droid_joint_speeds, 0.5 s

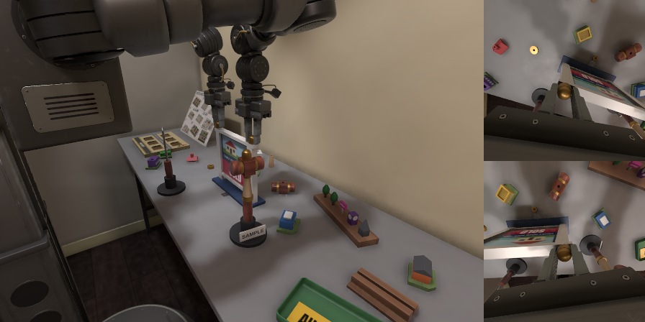R joints 98 13 -104 101 -76 5 173, 497 -95 243, 0 0 -100, 8 -100 0, 26. L joints 120 4 -146 104 -33 18 -173, 518 135 246, 0 0 -100, 6 -100 0, 26. Torso joints 813. Camera 15 -683 489, 55 74 -39, 80 -61 -3

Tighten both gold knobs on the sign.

[0.00, 0.01, 0.00, 0.00, 0.00, 0.00, 0.00, 0.66, 0.00, 0.00, 0.00, -0.01, 0.00, 0.00, -0.01, 0.63, 0.000]
